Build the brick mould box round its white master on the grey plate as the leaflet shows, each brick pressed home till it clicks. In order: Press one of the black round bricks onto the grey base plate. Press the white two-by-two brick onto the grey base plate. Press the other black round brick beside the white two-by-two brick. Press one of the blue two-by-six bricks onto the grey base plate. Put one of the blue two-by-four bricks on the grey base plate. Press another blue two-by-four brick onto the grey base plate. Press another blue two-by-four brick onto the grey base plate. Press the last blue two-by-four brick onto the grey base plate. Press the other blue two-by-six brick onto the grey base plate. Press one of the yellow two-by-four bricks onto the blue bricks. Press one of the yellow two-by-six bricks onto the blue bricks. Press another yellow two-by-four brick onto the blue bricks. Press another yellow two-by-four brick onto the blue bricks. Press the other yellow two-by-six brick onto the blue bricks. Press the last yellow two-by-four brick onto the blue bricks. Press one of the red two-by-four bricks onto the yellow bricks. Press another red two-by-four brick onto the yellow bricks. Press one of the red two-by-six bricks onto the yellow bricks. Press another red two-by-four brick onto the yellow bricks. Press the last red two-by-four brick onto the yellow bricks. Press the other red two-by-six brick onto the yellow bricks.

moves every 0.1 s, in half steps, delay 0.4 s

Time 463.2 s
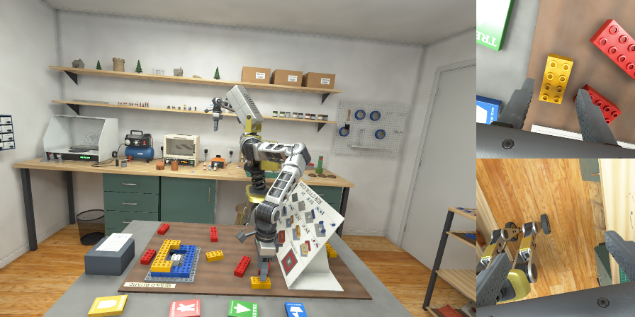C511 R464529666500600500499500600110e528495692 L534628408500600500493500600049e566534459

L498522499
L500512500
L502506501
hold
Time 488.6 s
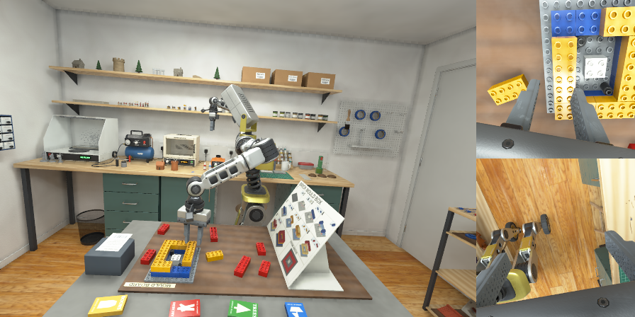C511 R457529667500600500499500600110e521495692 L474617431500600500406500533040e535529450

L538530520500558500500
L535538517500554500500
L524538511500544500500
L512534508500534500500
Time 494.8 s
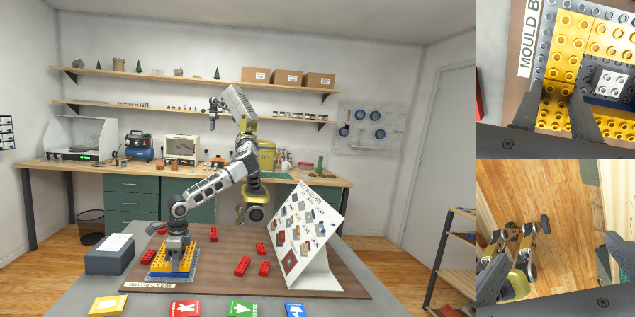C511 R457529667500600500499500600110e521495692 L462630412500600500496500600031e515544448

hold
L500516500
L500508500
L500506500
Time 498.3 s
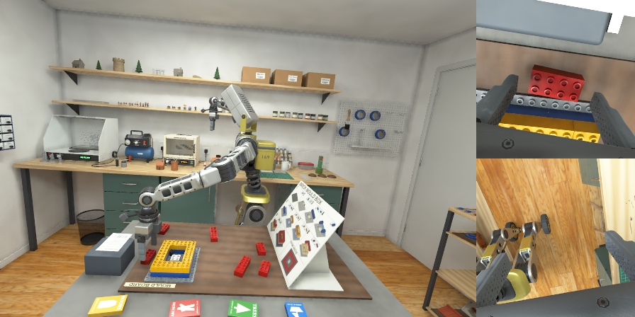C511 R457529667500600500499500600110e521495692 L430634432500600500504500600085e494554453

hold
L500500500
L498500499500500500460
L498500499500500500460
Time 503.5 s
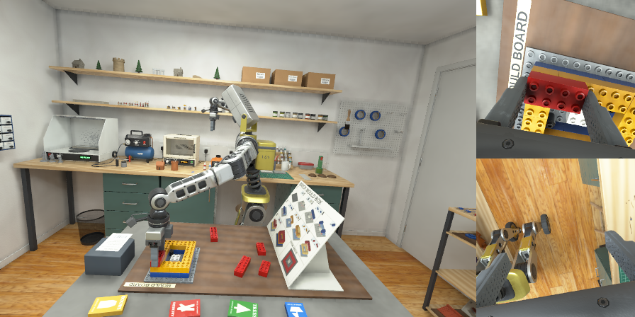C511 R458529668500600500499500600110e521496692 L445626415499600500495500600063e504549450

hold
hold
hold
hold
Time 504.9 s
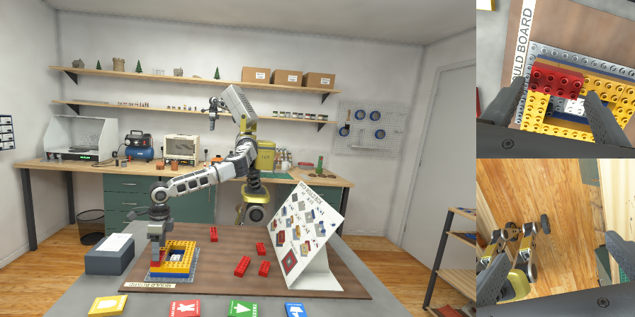C511 R457529667500600500499500600110e521495692 L448618416500600500486500599070e512544448

L623518515502464501500e584458521
L623516513501464498500e578456527
L621512515502462501500e572458532
L623508515502462501500e569464535
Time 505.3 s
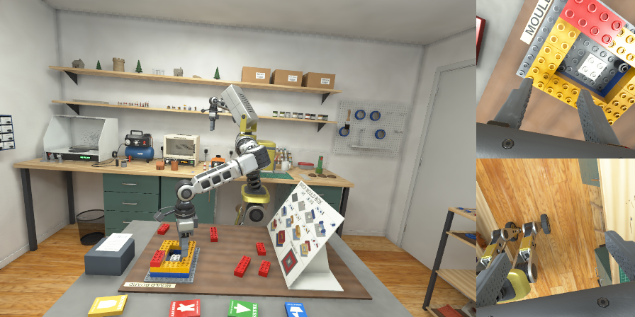C511 R457529667500600500499500600110e521496692 L472619418500600499458501591053e534534449

L623506513501464498500e566470538
L623506513501464498500e561474541
L623508515500464500500e558478544
L617510514500464500500e552484542
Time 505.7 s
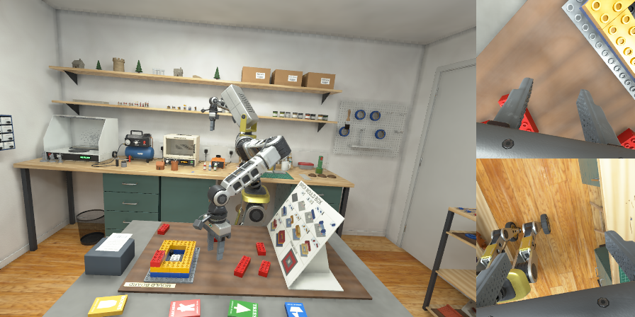C511 R457529667500600500499500600110e521495692 L500622422499600500434500575053e550525456

L591516510500464500500e537496530
L563520506501468498500
L532518503501478498500
L512512501500488500500
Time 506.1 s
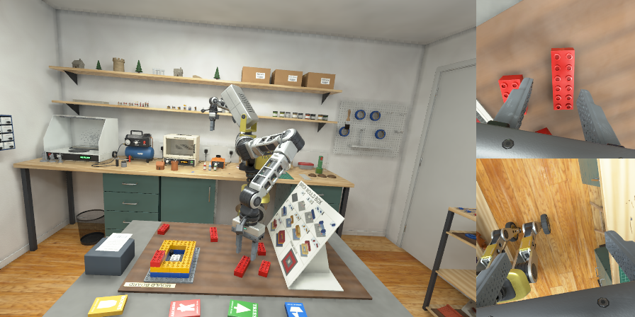C511 R457529667500600500499500600110e521495692 L527624425500600500415500553053e564520466

hold
hold
hold
L501516498
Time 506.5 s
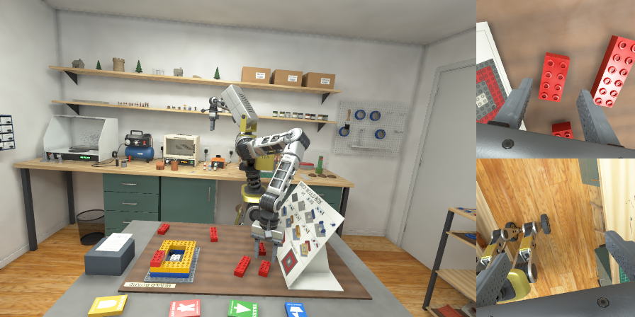C511 R457529667500600500499500600110e521495692 L539628426500600500406500534053e566520468

L502532499
L501536498
L500532500
L500524500
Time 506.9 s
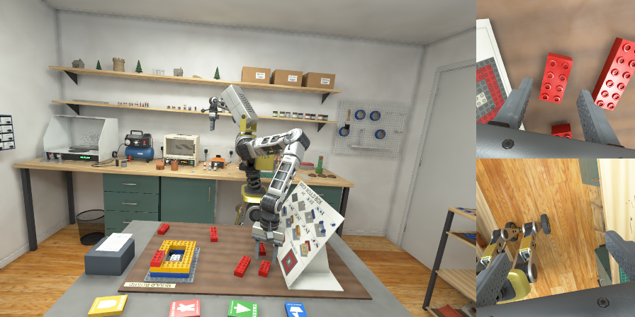C511 R457529667500600500499500600110e521495692 L539630426500600500406500534053e566521467

L500514500
L500506500
hold
L500500500
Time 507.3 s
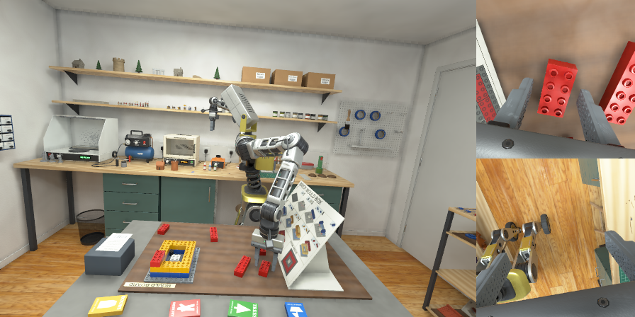C511 R457529667500600500499500600110e521495692 L540637426500600500406500534053e564525464

L500500500500498500460
L500500500500498500460
L500500500500500500462
hold
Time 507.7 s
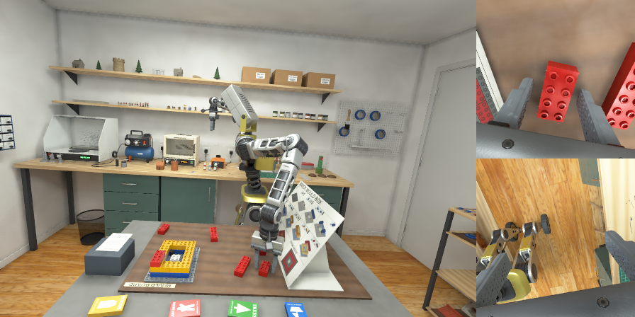C511 R457529667500600500499500600110e521495692 L540637426500600500406500534053e564526464

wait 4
L500480500
L498458499500502500500e512478516
L486448498500514500500e510476515
L468450495500528500500e503480509
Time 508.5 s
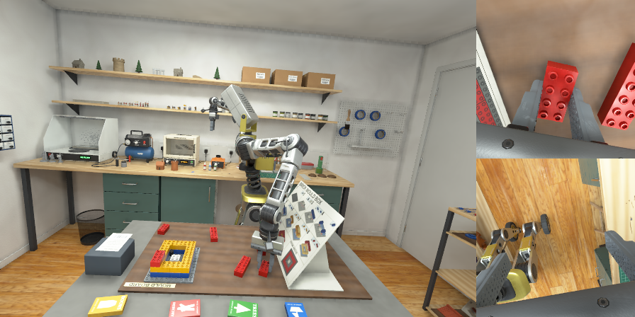C511 R457529667500600500499500600110e521495692 L540637426500600500406500533031e564526464

L434462489500536500500e483492489
L405476482500540500500e461504470
L389488480500540500500e449516460
L387494479500538500500e445522459
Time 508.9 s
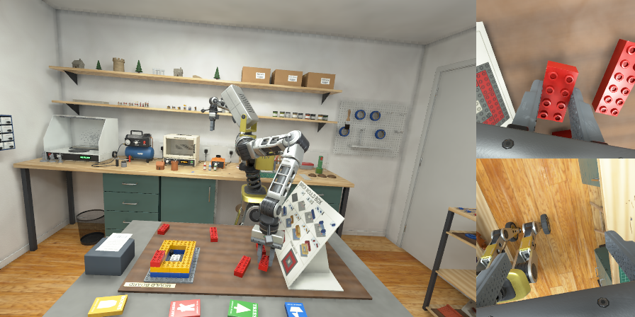C511 R457529667500600500499500600110e521495692 L537628426500600500409500540031e565521467

L387494481500538500500e441526460
L387490481500538500500e440530463
L387486479500538500500e439534467
L389484480500540500500
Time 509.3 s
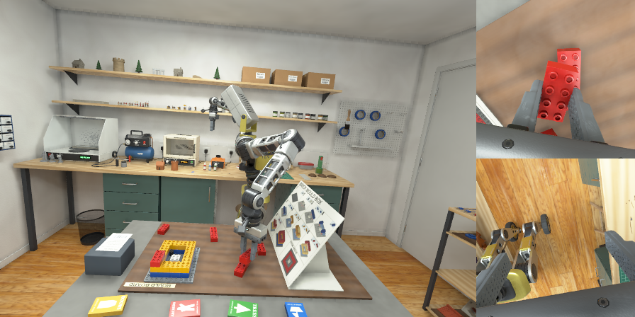C511 R457529667500600500499500600110e521495692 L516624422500600500425500566031e555523459

L389482480500538500500
L389482482499536502500
L391484482499538502500
L397488482500538500500
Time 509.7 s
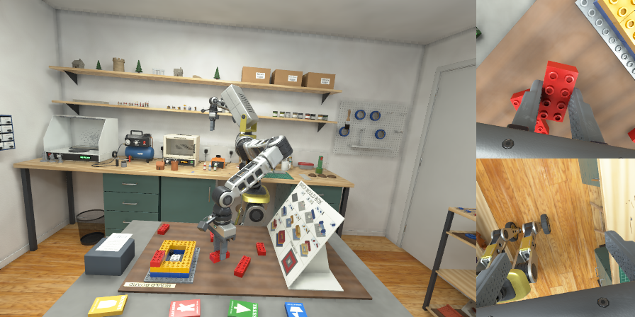C511 R457529667500600500499500600110e521495692 L491621418500600500448500585031e541531451

L421498485500534500500
L448508491498530501500
L476510495498522501500
L492508498500512500500
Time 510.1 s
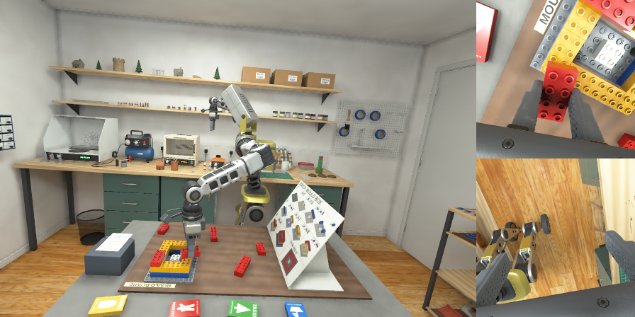C511 R457529667500600500499500600110e521495692 L467617413500600501475499597031e522539448

hold
hold
hold
hold
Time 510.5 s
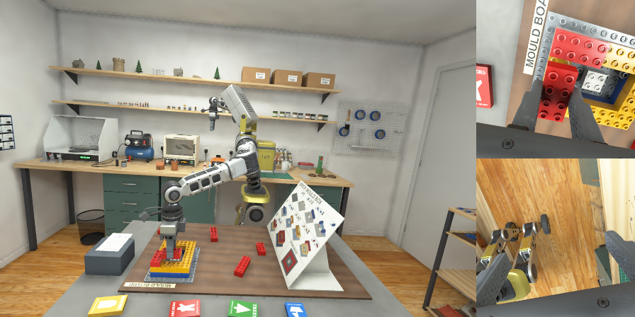C511 R457529667500600500499500600110e521495692 L457618412500600500495500600031e515543448

hold
L502502501
L502506501
L502514501499498502500
L502522501
L500522500500500500500
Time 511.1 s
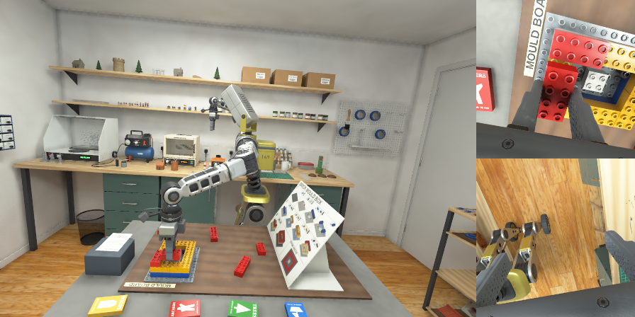C511 R457529667500600500499500600110e521495692 L457619412500600500495500600031e515543448

L498516499
L498510499
L500508500
L500510500
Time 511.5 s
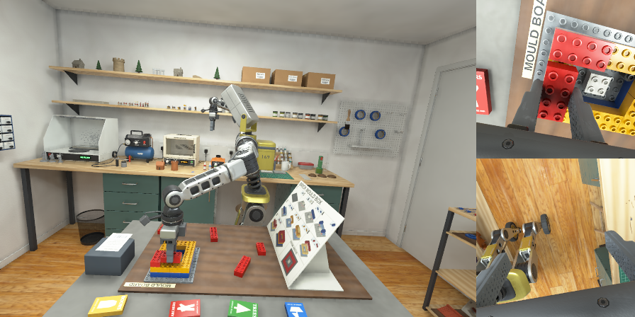C511 R457529667500600500499500600110e521495692 L457623412500600500495500600031e515544448

L500512500
L500512500
L500520500
L500526500
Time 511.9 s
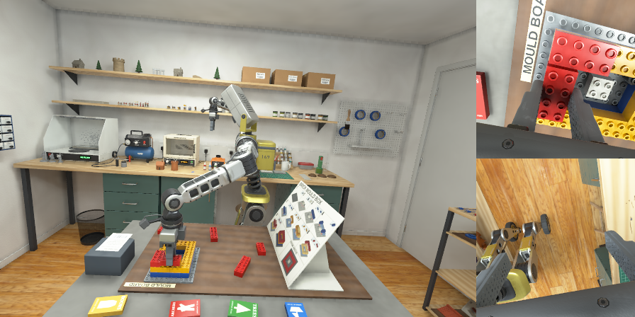C511 R457529667500600500499500600110e521495692 L457625412500600500495500600031e514544448

L500532500
hold
hold
hold
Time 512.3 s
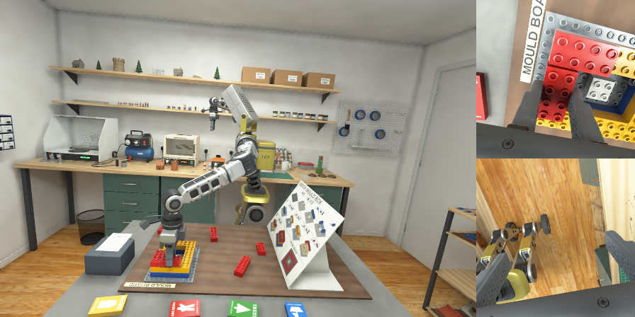C511 R457529668500600500499500600110e521495692 L457626412499600500495500600031e513545448

L500516500
L500508500
L500504500
L500502500501500498510
L500502500501500498507
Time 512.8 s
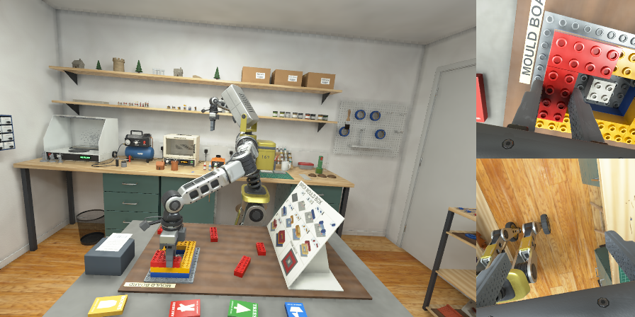C511 R457529667500600500499500600110e521495692 L457626412499600500495500600031e513545448

hold
hold
hold
hold
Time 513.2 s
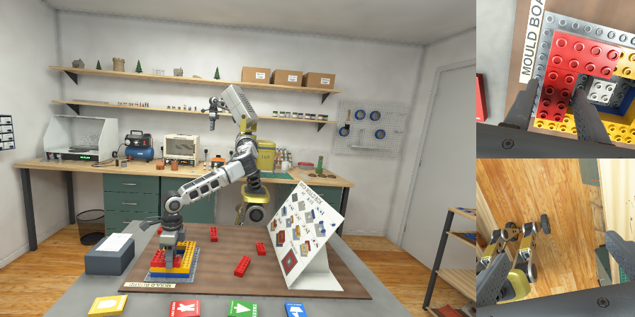C511 R457529667500600500499500600110e521495692 L457627412500600500495500600038e513545448

L500476500
L504454501500494500500
L523454507500478500500
L547468512500464500515
L578492519500454500500e577468502
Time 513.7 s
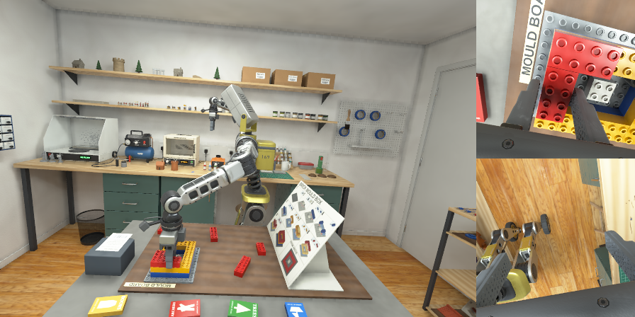C511 R457529667500600500499500600110e521495692 L457624412500600500495500600038e514544448

L603514526500450500500e590460512
L612524529500450500500e583458516
L614522530500450500500e577454523
L612516529502450501500e573458528
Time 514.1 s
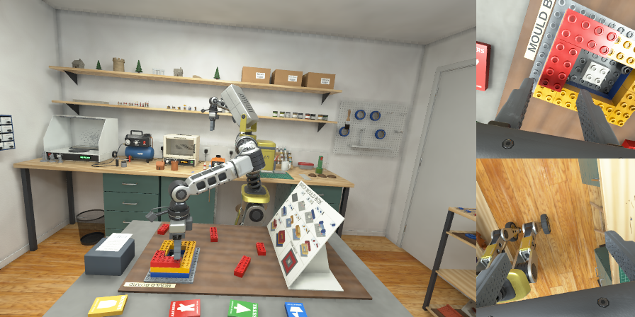C511 R457529667500600500499500600110e521495692 L467618414500600500470500595053e526538448

L614512530502450501500e571460534
L614512530500450500500e565462536
L609512528501450498500e556470535
L584516521502456499500e536480525
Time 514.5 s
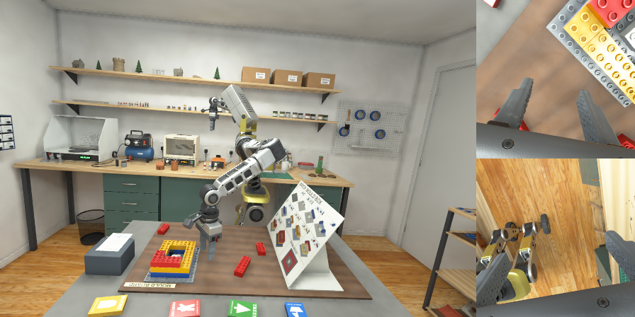C511 R457529667500600500499500600110e521495692 L492622421500600500436500577053e544528453

L556522515500462500500e517490513
L529520507501474498500
L510512501501488498500
L502506501500496500500
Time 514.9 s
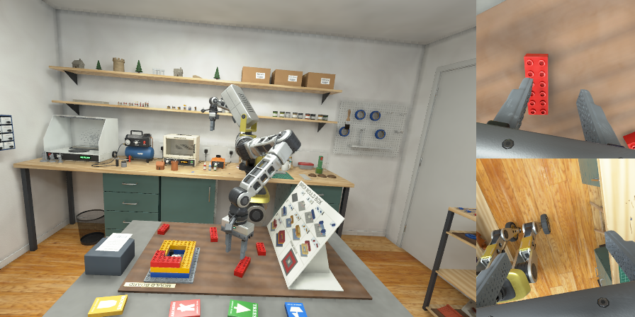C511 R457529667500600500499500600110e521495692 L515625427500600500412500548053e556521460

hold
hold
hold
L498516499
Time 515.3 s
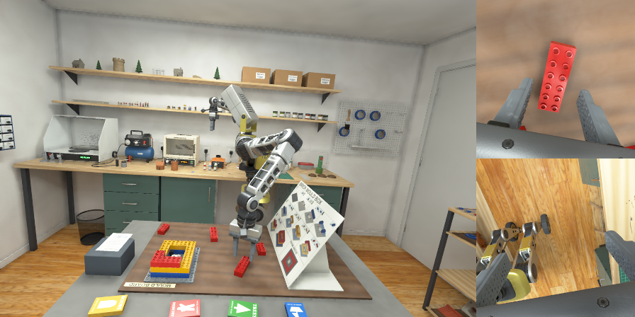C511 R457529667500600500499500600110e521495692 L519628427500600500407500536053e557521460

L501532498
L501536498
L500532500
L499522502
L500514500
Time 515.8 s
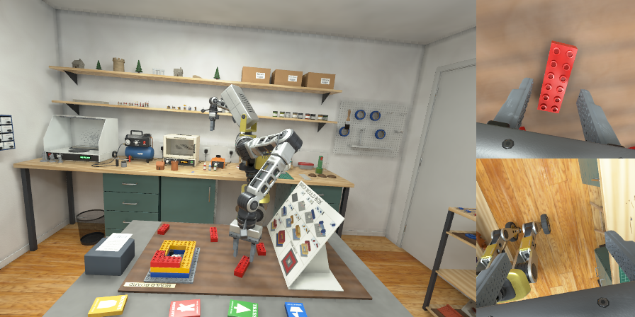C511 R457529667500600500499500600110e521495692 L519631427500600500407500537053e555523459

hold
hold
L500500500500500500460
L500500500500500500460
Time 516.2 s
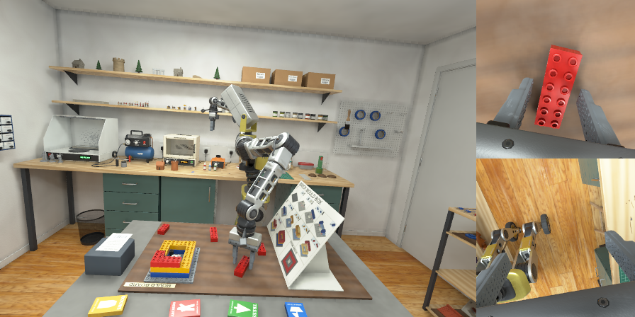C511 R457529667500600500499500600110e521495692 L519637427500600500407500537053e553525457

L500500500500500500460
L500500500500500500490
L500500500500500500490
L500500500500500500490
